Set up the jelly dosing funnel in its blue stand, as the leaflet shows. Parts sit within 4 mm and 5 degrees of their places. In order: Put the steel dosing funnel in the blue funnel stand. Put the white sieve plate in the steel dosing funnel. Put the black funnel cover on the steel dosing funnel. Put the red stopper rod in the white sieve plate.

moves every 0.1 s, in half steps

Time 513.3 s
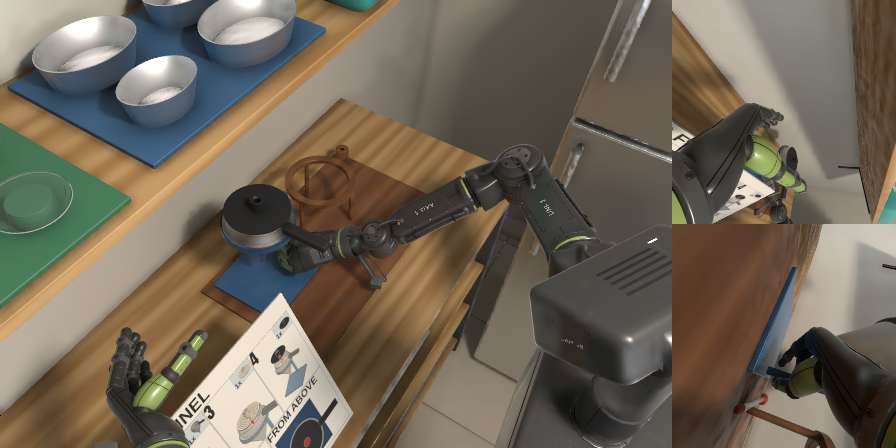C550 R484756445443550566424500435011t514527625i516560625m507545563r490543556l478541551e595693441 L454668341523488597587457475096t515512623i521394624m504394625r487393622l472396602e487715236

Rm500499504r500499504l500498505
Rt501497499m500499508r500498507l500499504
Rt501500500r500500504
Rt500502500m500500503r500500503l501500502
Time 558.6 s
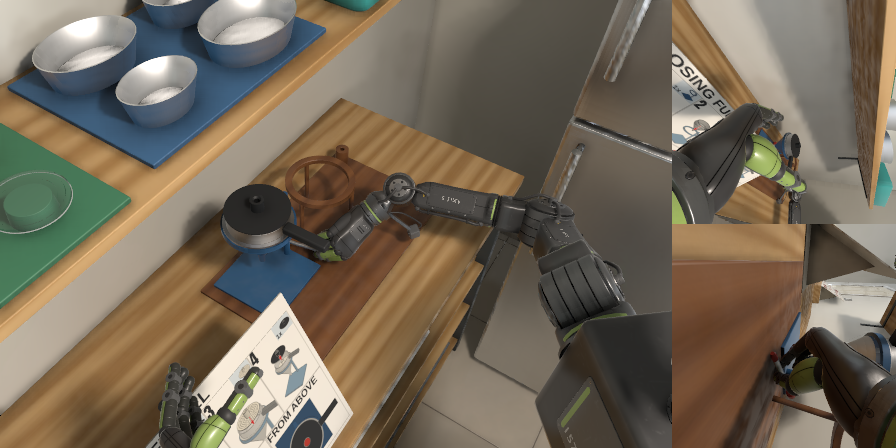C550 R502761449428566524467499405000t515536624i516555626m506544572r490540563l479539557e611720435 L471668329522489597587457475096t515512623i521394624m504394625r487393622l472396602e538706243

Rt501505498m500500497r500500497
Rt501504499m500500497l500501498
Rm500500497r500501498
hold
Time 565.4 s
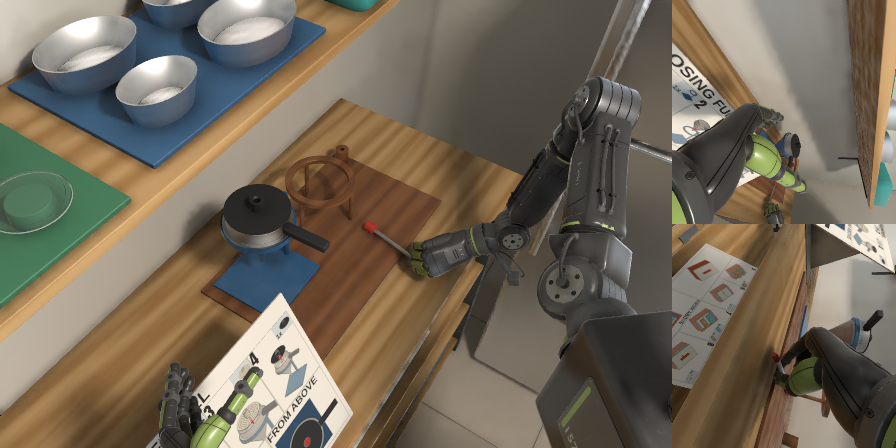C550 R554760443452568556424500435000t516536624i516555625m506544567r490542559l479540554e617653439 L471668329522489597587457475096t515512623i521394624m504394625r487393622l472396602e538705242

R503498501501506502500
R507498501501514502500
R510498502501516502500
R511498504502516499500
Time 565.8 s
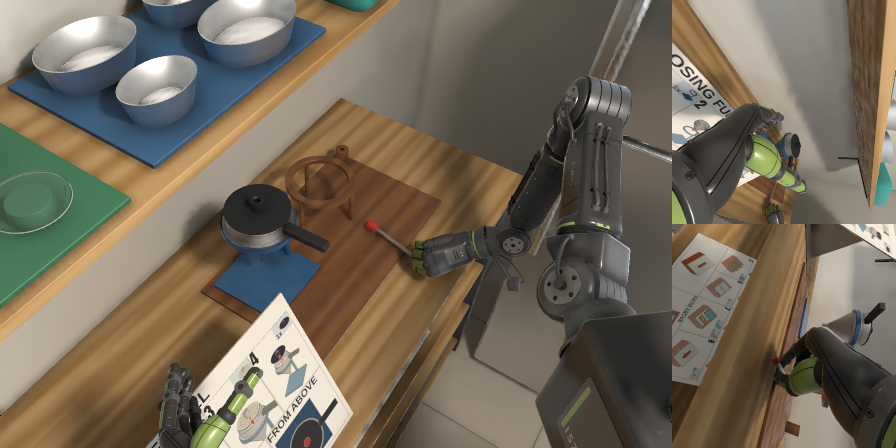C550 R556760444457567560418499442000t516536624i516555625m506544567r490542559l479540554e613653440 L472668329522489597587457475096t515512623i521394624m504394625r487393622l472396602e538705242

R508498503502518499500
R508500503501518502500
R508502503501516502500
R508502503503514501500
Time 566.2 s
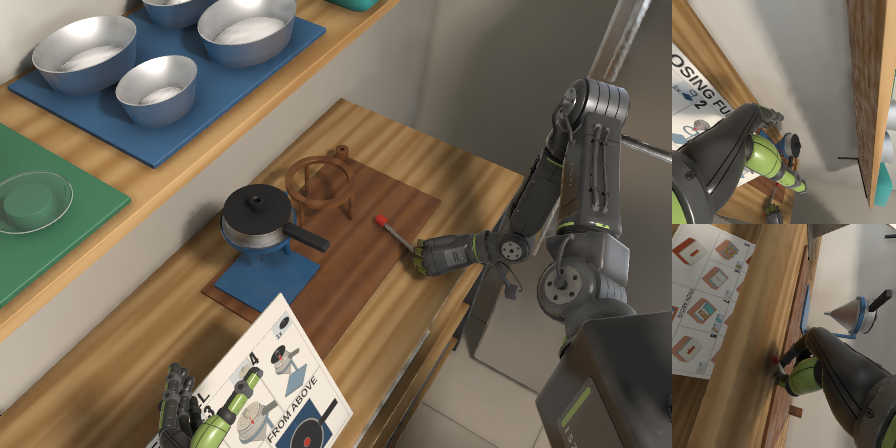C550 R557761445465567566412500453000t516535624i516555625m506544567r490542559l479540554e613655440 L471668329522489597587457475096t515512623i521394624m504394625r487393622l472396602e538705242

R507506501503508501500
R504508500503504501500
R502506499
hold
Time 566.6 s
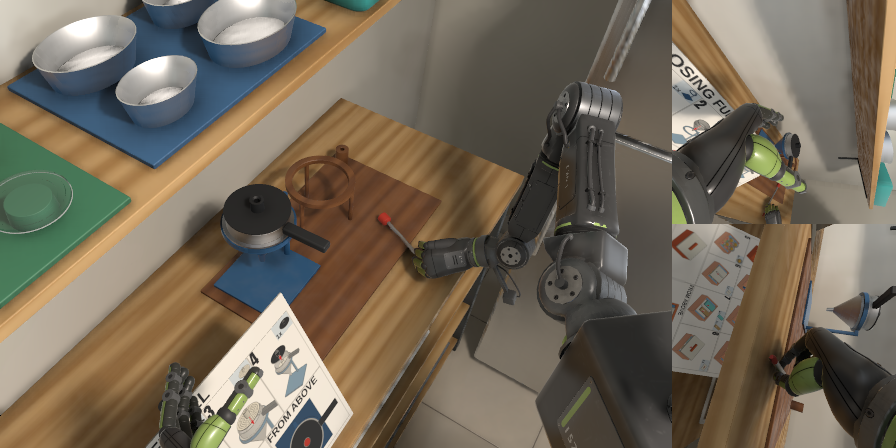C550 R558763445467566568410500456000t516536624i516555625m506544567r490542559l479540554e612657441 L471668329522489597587457475096t515512623i521394624m504394625r487393622l472396602e538705242

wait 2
R504500498
R502502499
R502502499
Rt501506498m500500499l500501499
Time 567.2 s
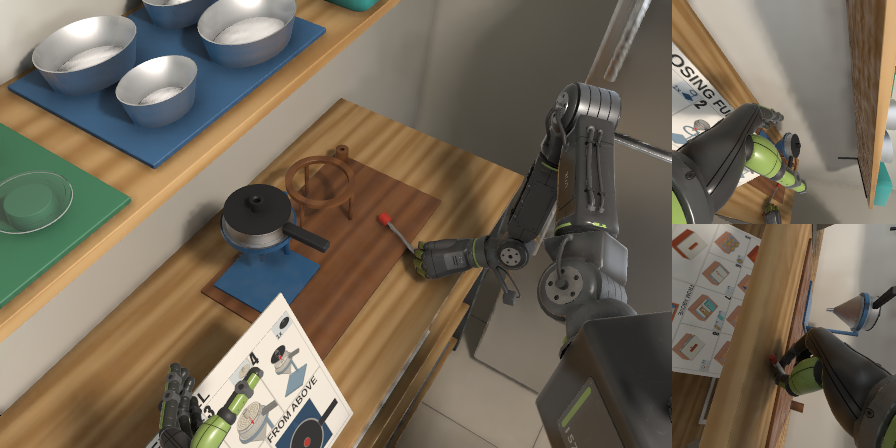C550 R558763445466565568410500456000t515535624i516555625m506544567r490542559l479540554e611658442 L472668329522489597587457475096t515512623i521394624m504394625r487393622l472396602e538705242

Rt501507498i501495499r500500499
Rt501509497i501494498m500501498r500501498l500501498
Rt501507498i501495498m500500498
Rt500502499i500498499m500499500r500500501l501500500
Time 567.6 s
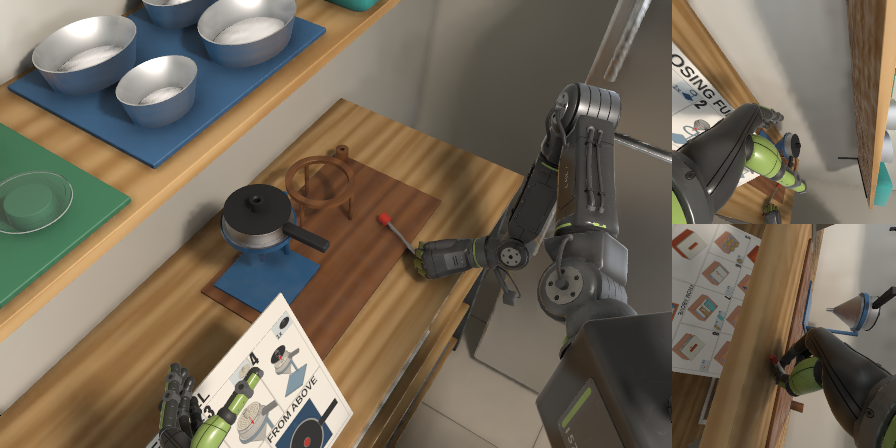C550 R558763445466565568410500456000t515536624i516555625m506545566r490542558l478541553e611658442 L472668329522489597587457475096t515512623i521394624m504394625r487393622l472396602e538705242

Rt500498500i500501500m500499501l500499501
Rt500496500i499503500
Rt500495500i499506500l500500501
Rt501488500i499515500m500500502r500499503l501499502
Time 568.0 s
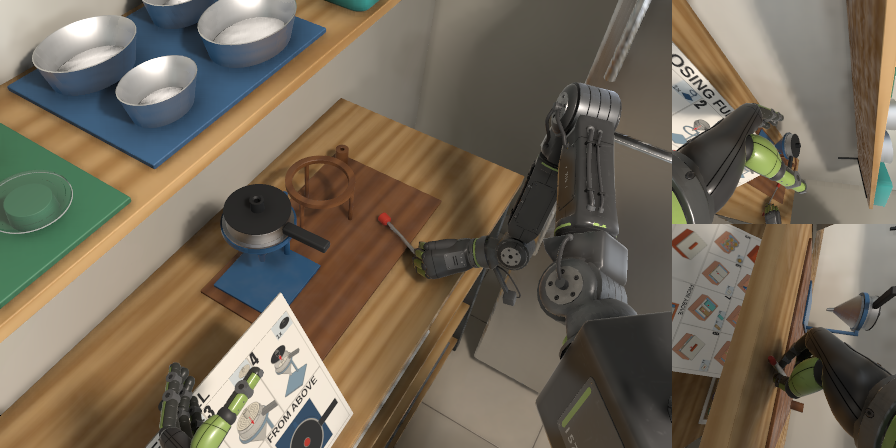C550 R558763446466565568410500456003t515532624i516556625m506544567r490542559l478540554e611658442 L472668329522489597587457475096t515512623i521394624m504394625r487393622l472396602e538705242

R501500497t500492500i498518500m500500505r500499505l501499504
Ri499517500m500500505
Rt501498501i500510500m500500505r500499503l500500503
Rt501500501i500502501r500499502l500500503
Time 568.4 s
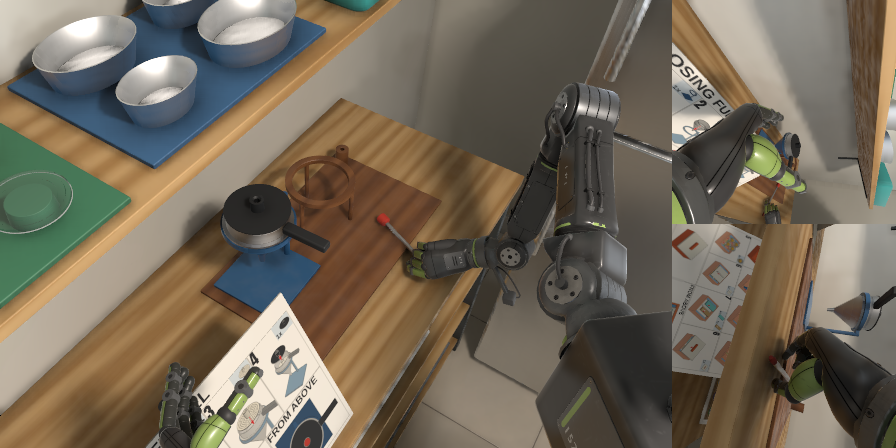C550 R558763445467566568410500456020t514524624i515575625m506543572r490541564l479539558e611658442 L471668329522489597587457475096t515512623i521394624m504394625r487393622l472396602e538705242

Rt501506500i501493500m500500501r500500501l500500501
Rt501510498i501488499m500500497r500500497l501500497
Rt502511498i502488498l501500497
Ri501490498m500500497r500500497
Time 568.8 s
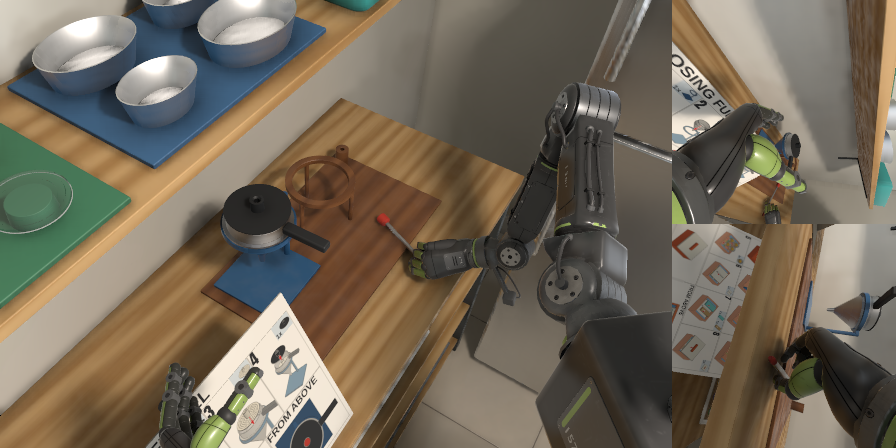C550 R558763445467566568410500456008t515532623i516567624m507543571r490540563l479539557e611658442 L471668329522489597587457475096t515512623i521394624m504394625r487393622l472396602e538705242

Rt501502499i501495499m500500497r500500497l501500498
Rt500498500i500499500m500500497l500500498
Rt500495501i499502501m500500497r500500497l500500498
R502498499t500494501i499504501r500501499
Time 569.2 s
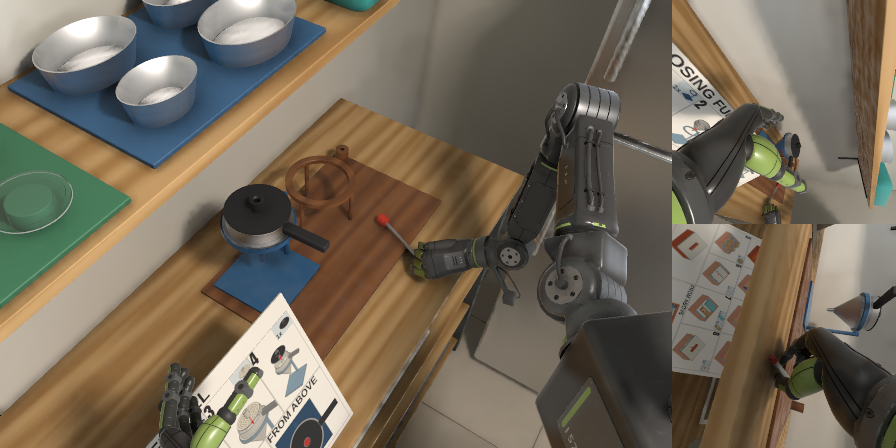C550 R558763445467566568410500456006t515533623i516563624m507543567r490540560l479539554e611658442 L471668329522489597587457475096t515512623i521394624m504394625r487393622l472396602e538705242

R502482499t500493501i499505501m500500501r500501500l500501500
R500464500t500490501i500508501m500499503r500500502l500500502
R498454505497498499500t500489501i500509501m500500507r500501505l500501504
R495454512491494495500t500491501i500508501
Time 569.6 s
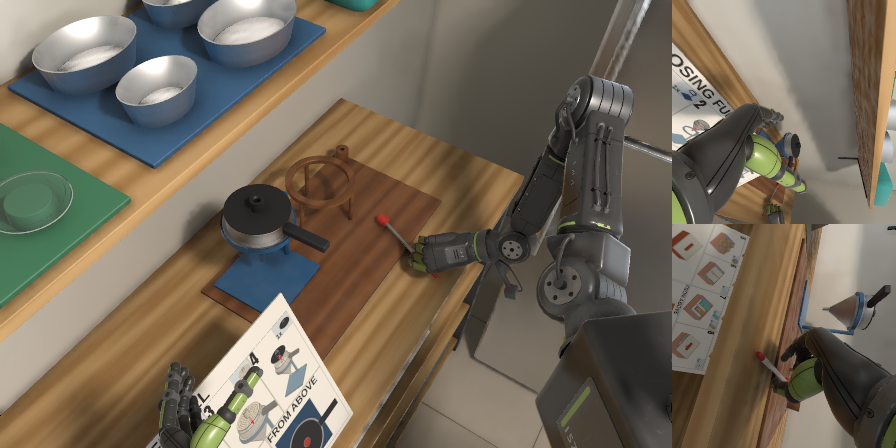C550 R558757446467567567411500455020t515522624i515572625m507543570r490540562l479540556e615651439 L471668329522489597587457475096t515512623i521394624m504394625r487393622l472396602e538705242

R486460525482492491500m500501504r500500504l500500503
R478466537476488487500
R479470544476488487500
R482472545478492486500e471470492
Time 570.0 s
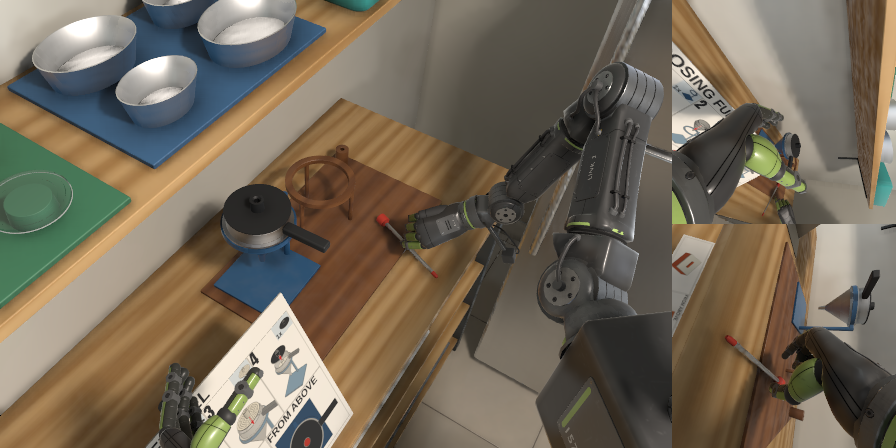C550 R553750453468578553414500448028t515517624i515576626m507544574r490540566l478540559e619642433 L472668329522489597587457475096t515512623i521394624m504394625r487393622l472396602e538705242

R481474543478492486500l501499501e420460497
R474474542472488485500
R469478542470488484500
R472486538472492485500
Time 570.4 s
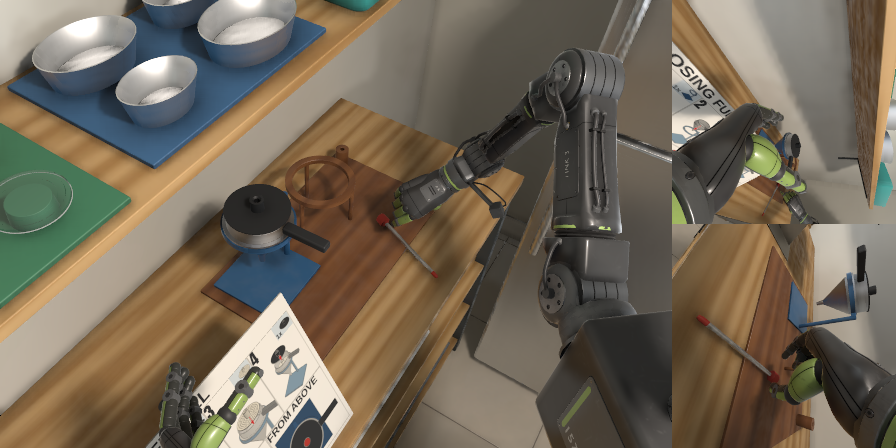C550 R548746463475590535419500441028t515517624i515576626m507544574r490540566l479539560e598635432 L471669329522489597587457475096t515512623i521394624m504394625r487393622l472396602e538705242

R475496535475496486500
R475504535478498486500
R473508531480500487500
R475508526484500490500
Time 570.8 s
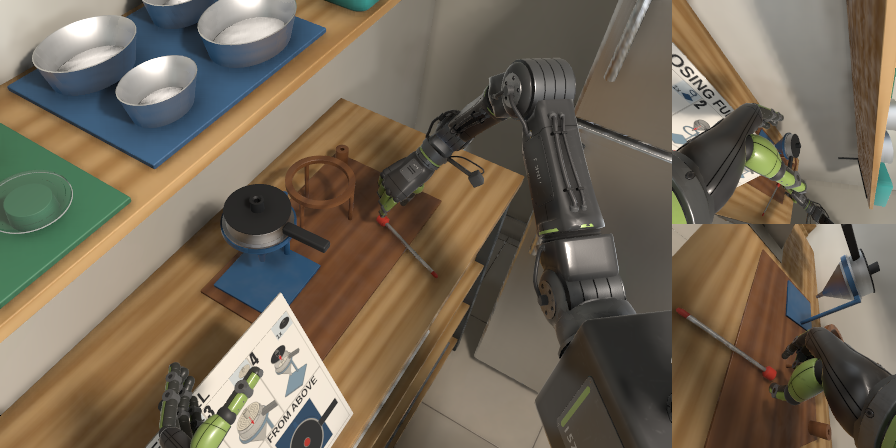C550 R542747470485597518420498440028t515517624i515576626m507544574r490540566l479539560e584642435 L472668329522489597587457475096t515512623i521394624m504394625r487393622l472396602e538705242

R482506518489500492500
hold
R501498502
hold
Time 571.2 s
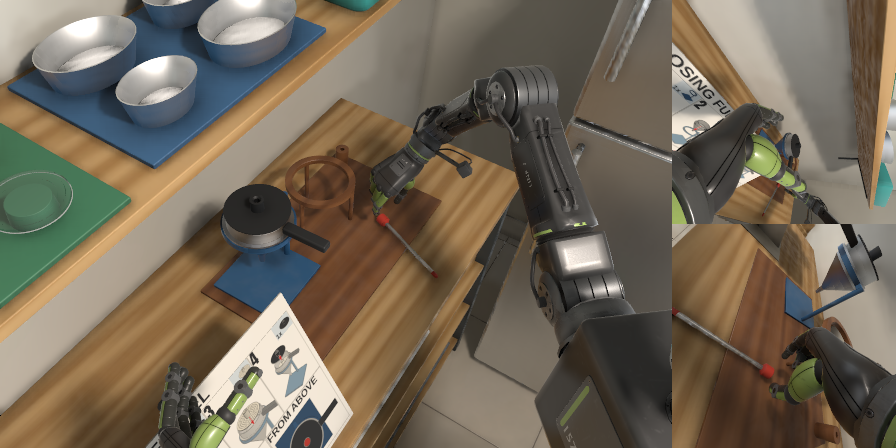C550 R540748472488598513420499440028t515517624i515576626m507544574r490540566l479539560e581646437 L471668329522489597587457475096t515512623i521394624m504394625r487393622l472396602e538705242

R504496498
hold
hold
R498512496t500502500i500498500
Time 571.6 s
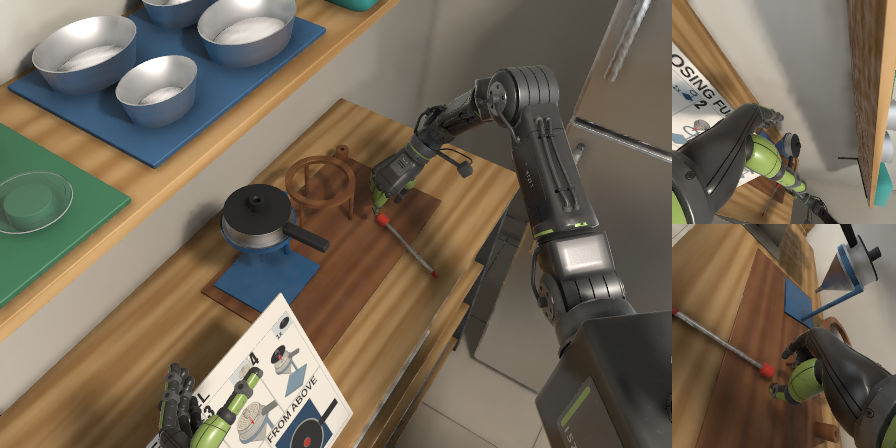C550 R540748472488598513420499440028t515517624i515576626m507544574r490540566l479539560e581646437 L471668329522489597587457475096t515512623i521394624m504394625r487393622l472396602e538705242

R497524495t500506499i500493499m500500499r500500499l500500499
R500530496501500497500t500503500i500497500m499500500r499500500l500501500
R500528496t500504499i500496499
R501524497t500499500i500502500m500500501r500500501
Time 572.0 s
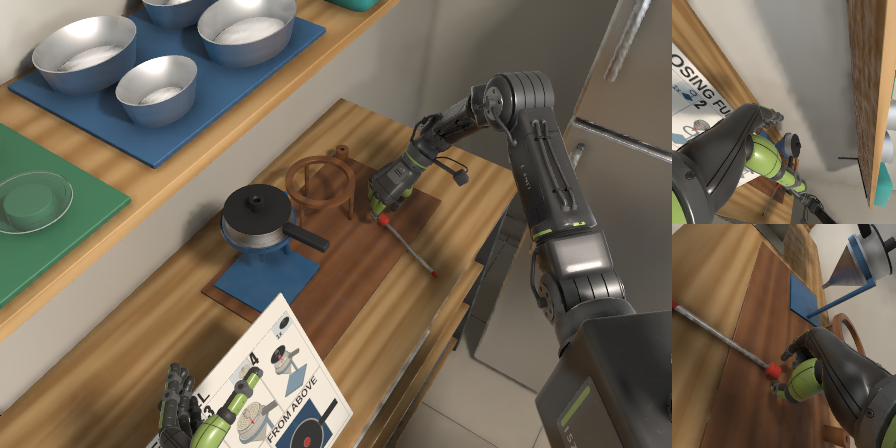C550 R539755472490599514420500440022t515521624i515572625m506543574r490540566l479539560e581650438 L471668329522489597587457475096t515512623i521394624m504394625r487393622l472396602e538705242

R501522497
R499520498l500499500
R500516500
R502508499
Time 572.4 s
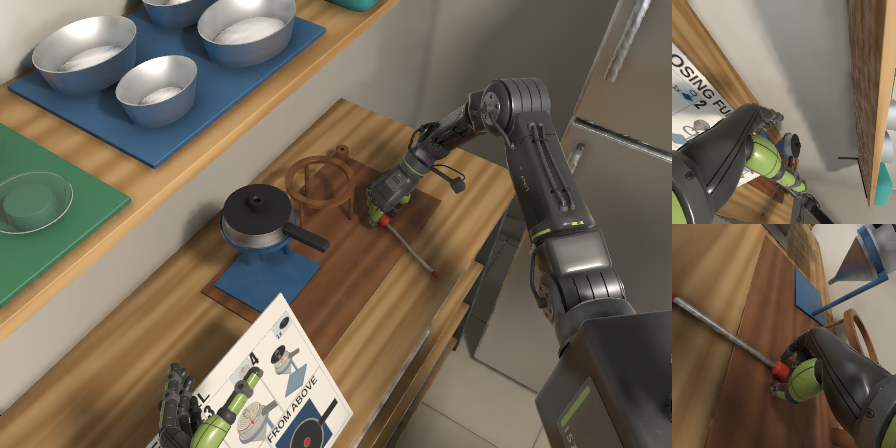C550 R539760472489599514420500440023t515520624i515573625m506544574r490540566l479539560e581654440 L471668329522489597587457475096t515512623i521394624m504394625r487393622l472396602e538705242

hold
hold
hold
Rt500504500i500496500
hold
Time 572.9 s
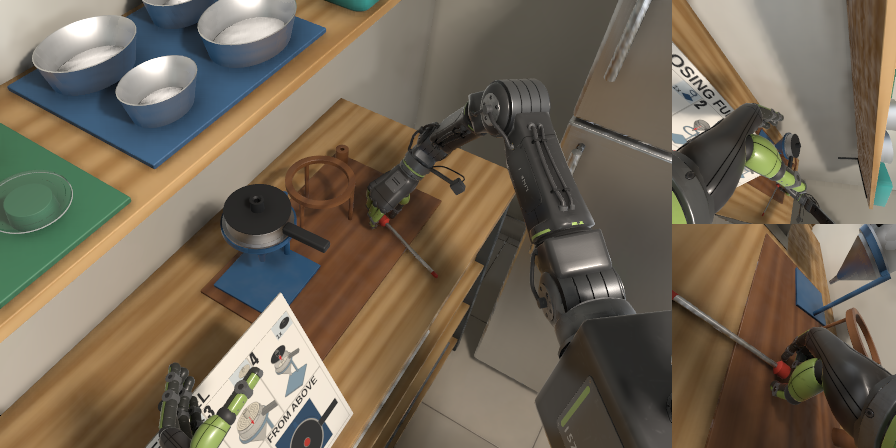C550 R539760472489599514420500440023t515521624i515573625m506544574r490540566l479539560e581654440 L471668329522489597587457475096t515512623i521394624m504394625r487393622l472396602e538705242

Rt500504500i500496500
Rt500503500i500496500
Rt500503500i500496500
Rt500503500i500496500
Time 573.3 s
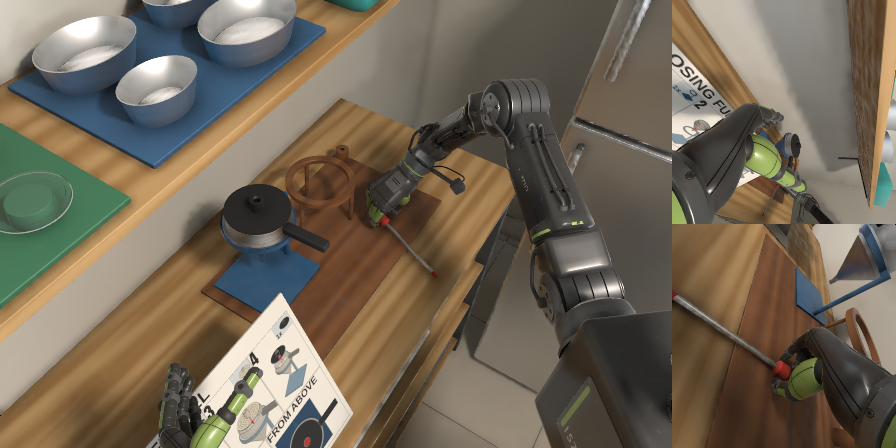C550 R539760472489599514420500440015t515525624i515568625m506544574r490540566l479539560e581654440 L471668329522489597587457475096t515512623i521394624m504394625r487393622l472396602e538705242

Rt500503500i500496500
Rt500503500i500496500
Rt500503500i500496500
Rt500499500i500499500
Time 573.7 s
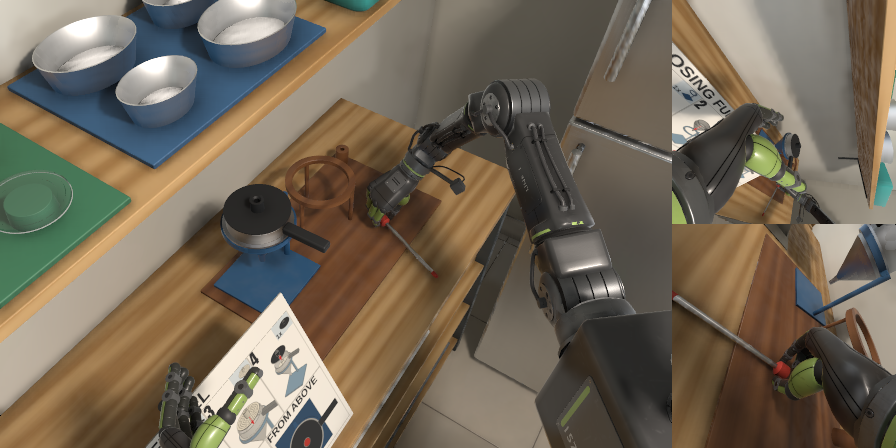C550 R539760472489599514420500440011t515528624i515564626m506544574r490540566l479539560e581654440 L471668329522489597587457475096t515512623i521394624m504394625r487393622l472396602e538705242

Rt500507498i501492497m500500499r500500499l500501499
Rt501515496i502485495m500500497r500500497l501500497
Rt502521493i503481493
Rm500500497r500500497l501501497
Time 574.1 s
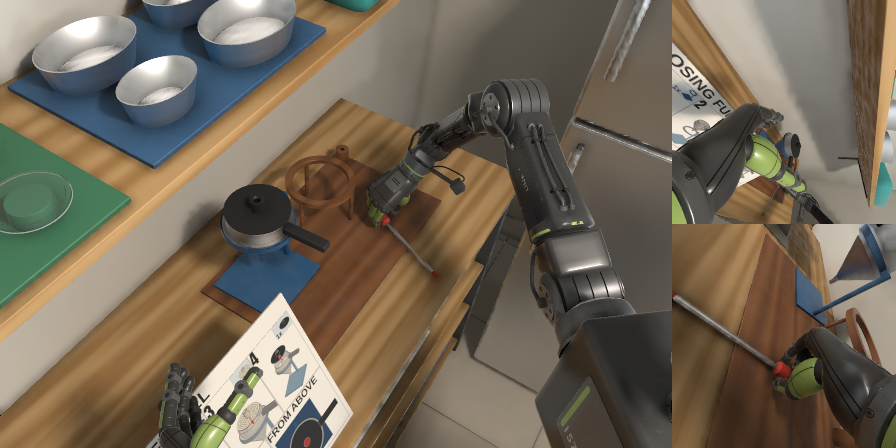C550 R539760472489599514420500440009t515529624i515562625m507544572r490540564l479539557e581654440 L471668329522489597587457475096t515512623i521394624m504394625r487393622l472396602e538705242

Rt502520493i503482493m500500497r500500497l501500497
Rm500500497r500500497l500500498
Rm500500497r500500497l500500498
R502494499501500502500m500500497r500500497l500500498
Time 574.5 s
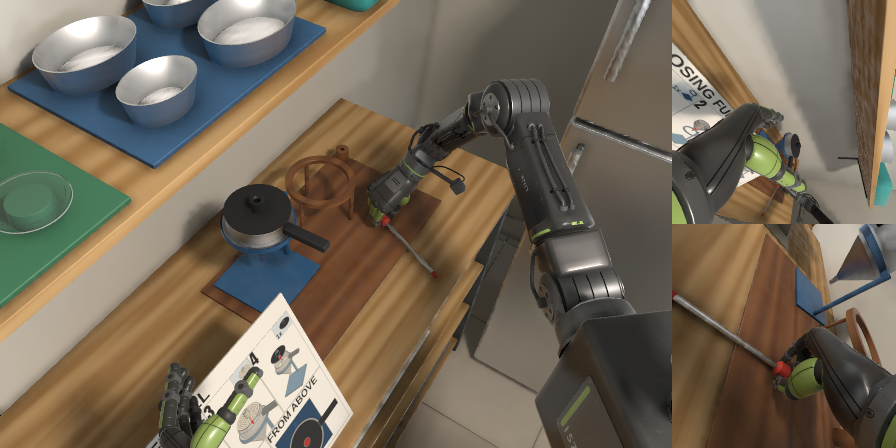C550 R539760472489599514420500440008t515530624i515562625m507544568r490540560l479539555e581654440 L471668329522489597587457475096t515512623i521394624m504394625r487393622l472396602e538705242

R502484495507500505500
R504474489512498510500m500500497r500501498l500501498
R503466487515496513500
R504464485517496512500m500500497r499501498
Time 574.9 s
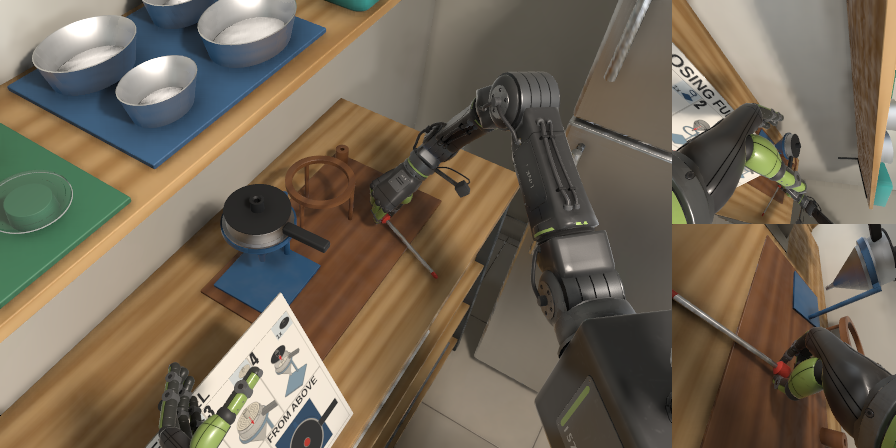C550 R538756471483596521421499438008t515530624i515562625m507544565r491541558l479540552e584649439 L471668329522489597587457475096t515512623i521394624m504394625r487393622l472396602e538705242

R504462485518496514500
R505464484516494514500m500501498r500501499l500501499
R506466481516494514500
R506466479518494514500e530474488
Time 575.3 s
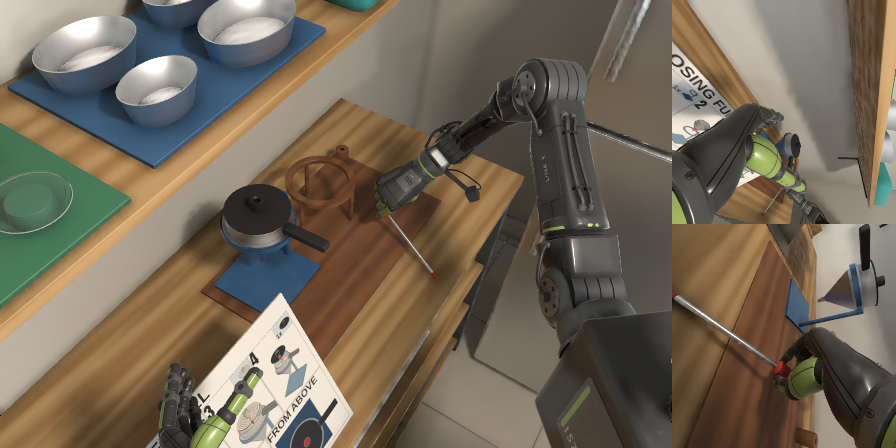C550 R539748468472591532424499435008t515530624i515562625m507545563r490541557l478541551e592641436 L471668329522489597587457475096t515512623i521394624m504394625r487393622l472396602e538705242

R507466479516492514500t501519494r499502499e531476487
R507468479515492513500
R508470476516492514500
R508470476516492514500
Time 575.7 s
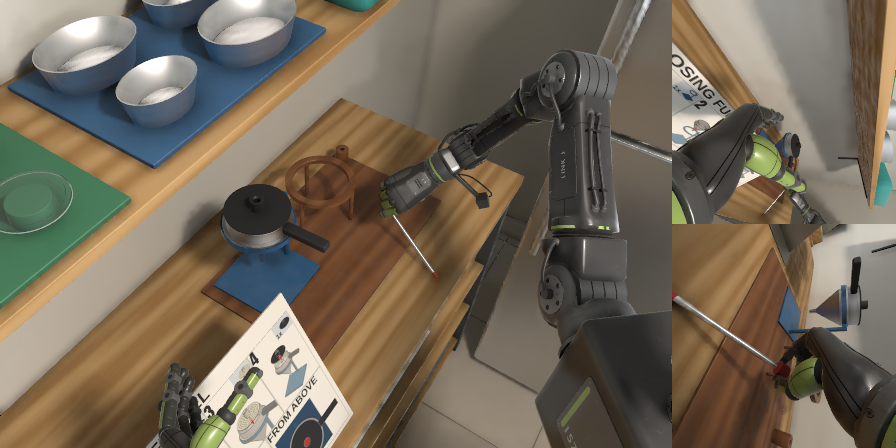C550 R539741464461582541428500431009t515530624i515562625m507545562r490543556l478541551e600636433 L471668329522489597587457475096t515512623i521394624m504394625r487393622l472396602e538705242

R511470477514492515500
R513472476514492515500
R513474476514492515500
R514474475514492515500
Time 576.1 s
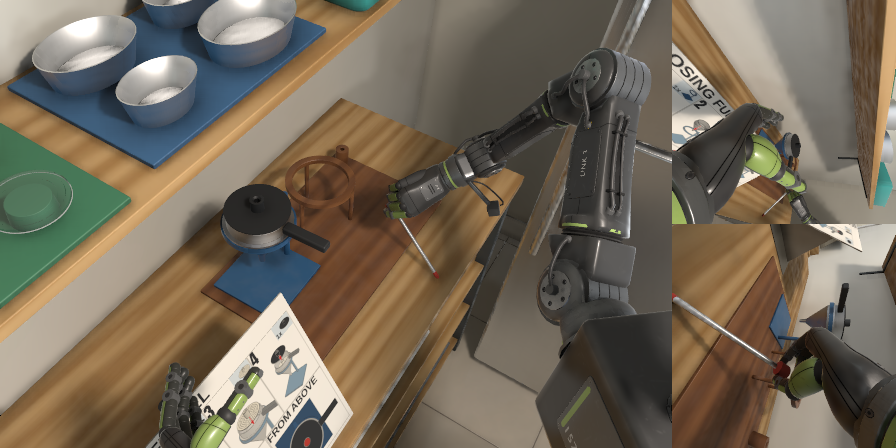C550 R541735459449572547432500427009t515530624i515562625m507545562r490543556l478541551e611635431 L471668329522489597587457475096t515512623i521394624m504394625r487393622l472396602e538705242

R514474475514492515500
R516476474514492515500
R518478473512492516500
R518478473512490516500
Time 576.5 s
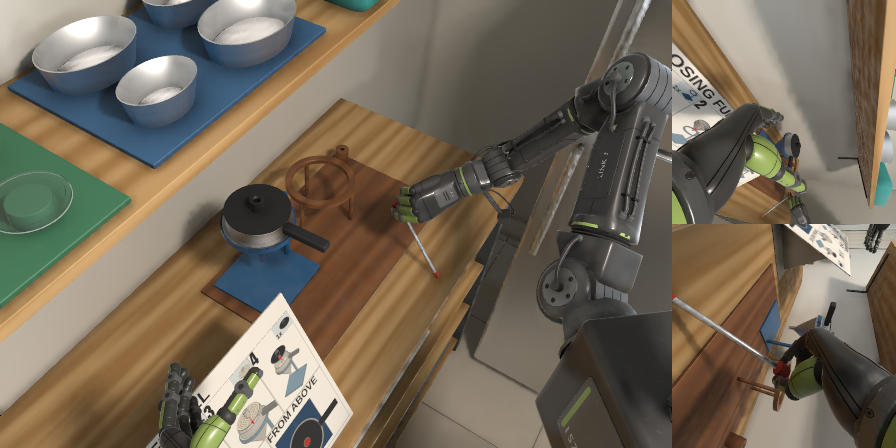C550 R544730454438560551436499423009t515530624i515562625m507545562r490543556l478541551e622636428 L471668329522489597587457475096t515512623i521394624m504394625r487393622l472396602e538705242

R519480475512490516500
R521482474512492516500
R522482476512492516500
R523484475512490516500
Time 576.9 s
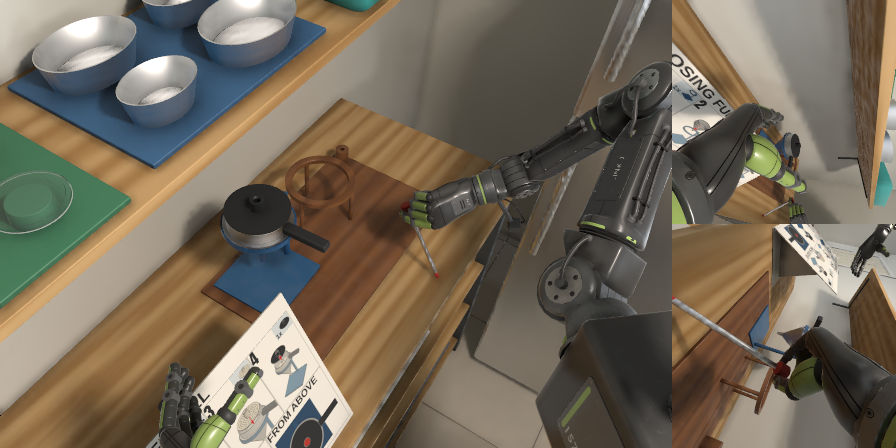C550 R547726448428547551442499419009t515530624i515562625m507545562r490543556l478541551e630637425 L472668329522489597587457475096t515512623i521394624m504394625r487393622l472396602e538705242

R524486477512490516500
R523486475511490517500e512504497
R524488477511490517500e496498502
R525490479511490517500e491498504
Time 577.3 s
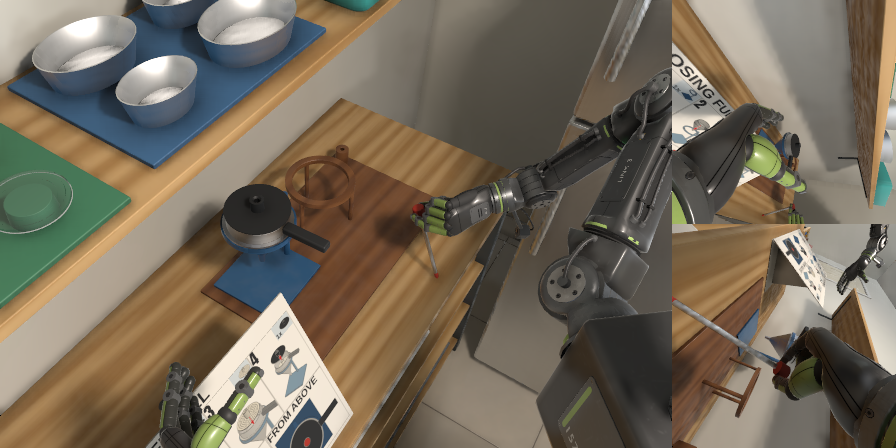C550 R552722444419532549448500415009t515530624i515562625m507545562r490543556l478541551e633638424 L472668329522489597587457475096t515512623i521394624m504394625r487393622l472396602e538705242

R525490479511490517500e490502507
R528492480511490517500e487504511
R529494481509490518500e485508514
R529494481509490518500e484512517
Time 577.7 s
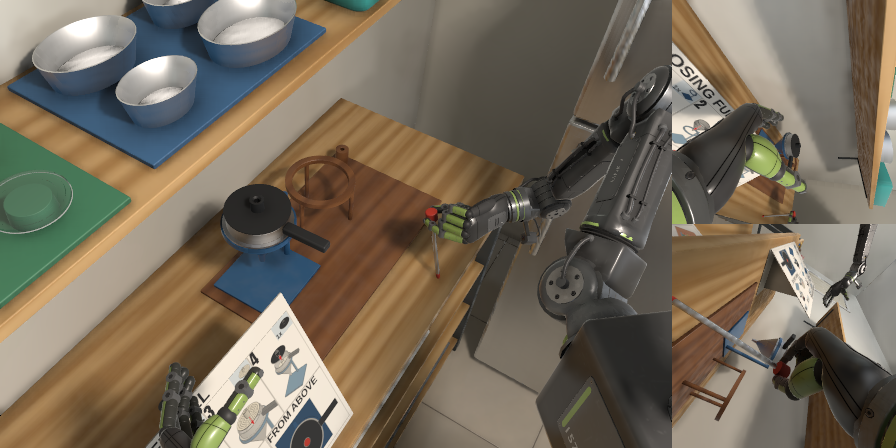C550 R558721439412517545455499411009t515530624i515562625m507545562r490543556l478541551e631639426 L472668329522489597587457475096t515512623i521394624m504394625r487393622l472396602e538705242

R529494481509490518500e485514519
R530496483510490520500e484518521
R531498485510490520500e485524523
R531500487509490518500e495526518
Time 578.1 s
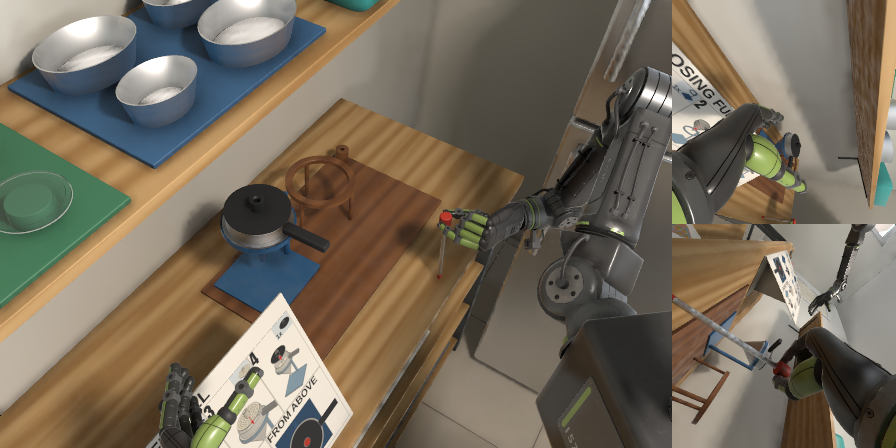C550 R564719436408501539461500408009t515530624i515562625m507545562r490543556l478541551e628643430 L472668329522489597587457475096t515512623i521394624m504394625r487393622l472396602e538705242

R527500487505492515500
R520500490503494512500
R511498495504496507500
Rt502520494i503482494
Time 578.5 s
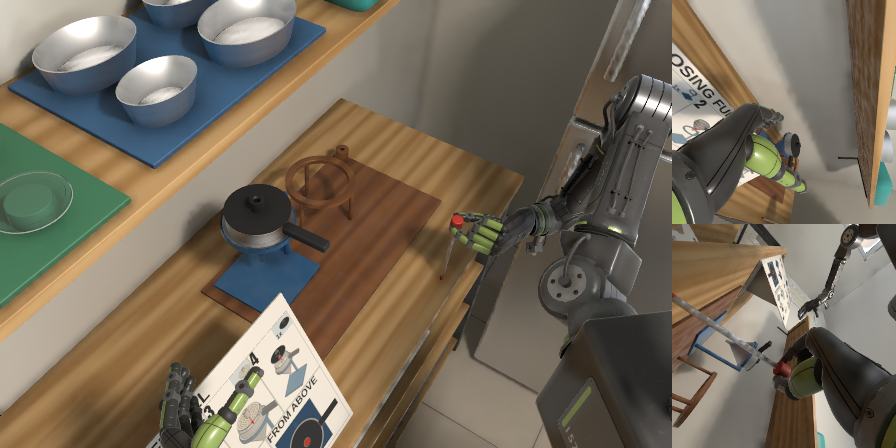C550 R568719434406492534466500406009t515530624i515562625m507545562r490543556l478541551e629647432 L472668329522489597587457475096t515512623i521394624m504394625r487393622l472396602e538705242

hold
R501498497
hold
hold
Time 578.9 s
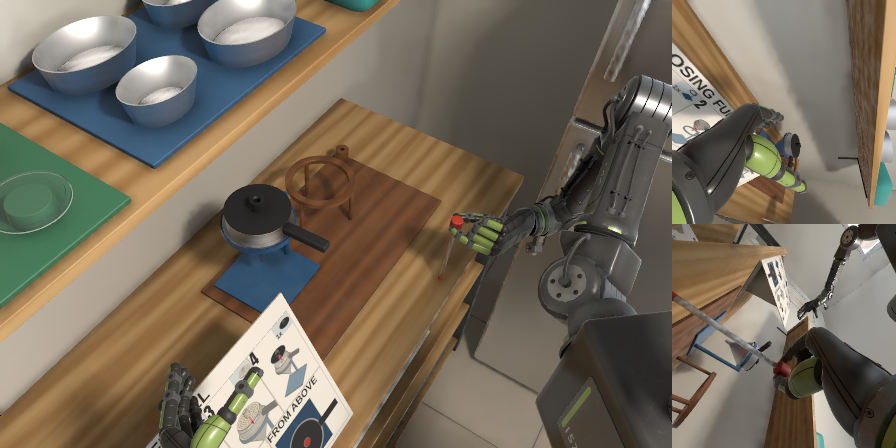C550 R568719434406491534466500406008t515531624i515563625m507545562r490543556l478541551e629647432 L472668329522489597587457475096t515512623i521394624m504394625r487393622l472396602e538705242

hold
hold
hold
R500498500
hold
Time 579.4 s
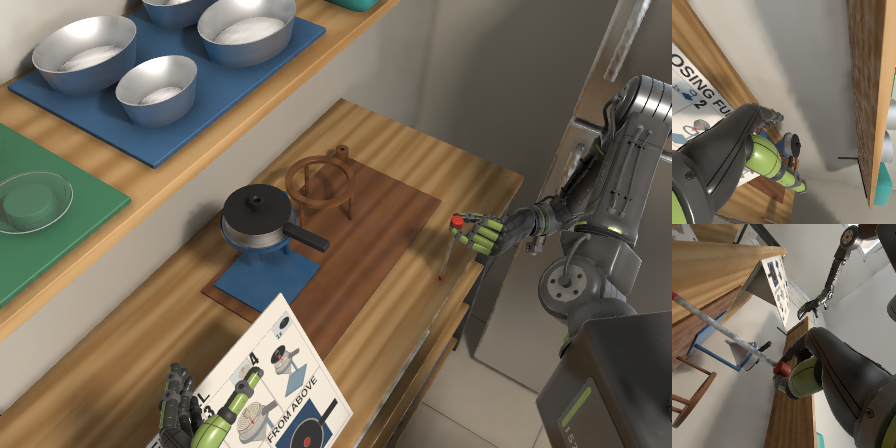C550 R568719434406492534466500406008t515531624i515563625m507545562r490543556l478541551e629647432 L472668329522489597587457475096t515512623i521394624m504394625r487393622l472396602e538705242

hold
hold
R497486499
R493474504
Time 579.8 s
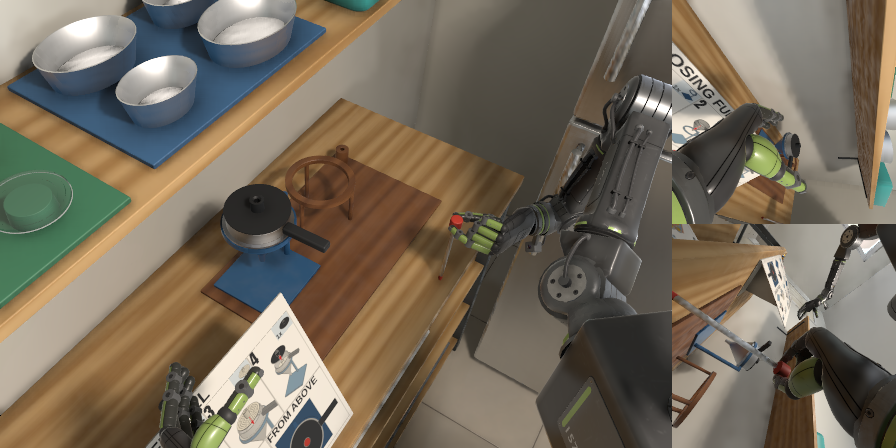C550 R568719434406492534466500406008t515531624i515563625m507545562r490543556l478541551e629646431 L472668329522489597587457475096t515512623i521394624m504394625r487393622l472396602e538705242

R489468505
R487468509e478474495
R473462518e462470499
R457454526e468468494
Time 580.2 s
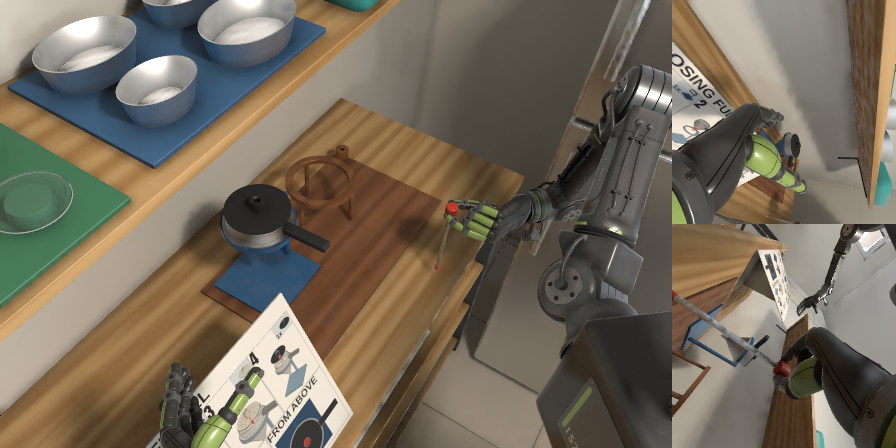C550 R564712437406492534466500406008t515531624i515563625m507545562r490543556l478541551e625640430 L472668329522489597587457475096t515512623i521394624m504394625r487393622l472396602e538705242

R444446532503498501500
R439442534
R437440535
R438438533
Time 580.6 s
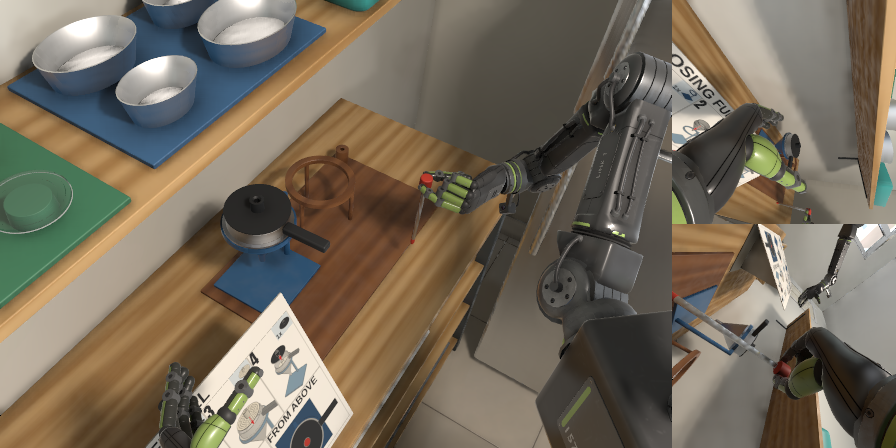C550 R550700445406492532467501405008t515531624i515563625m507545562r490543556l478541551e621633426 L472668329522489597587457475096t515512623i521394624m504394625r487393622l472396602e538705242

R435438527500498500500
R435438523
R434436515
R435434508501500502500
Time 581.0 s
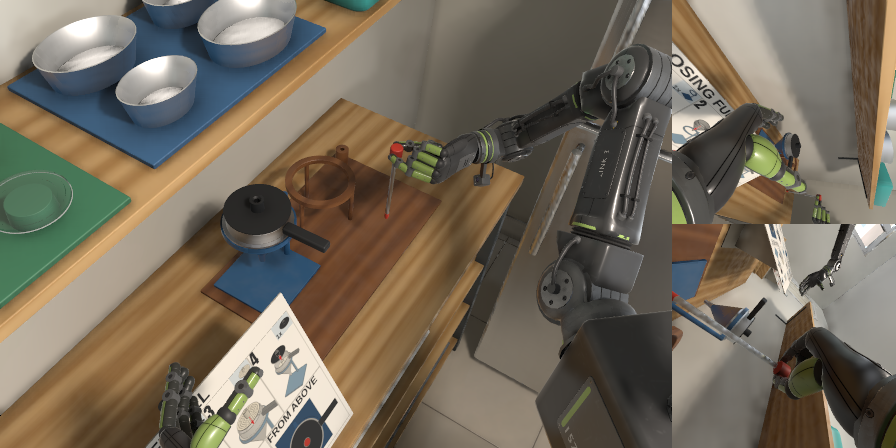C550 R535687450405492531469501405008t515531624i515563625m507545562r490543556l478541551e617628423 L471668329522489597587457475096t515512623i521394624m504394625r487393622l472396602e538705242

R433432500
R434434492
R435434485
R435434481
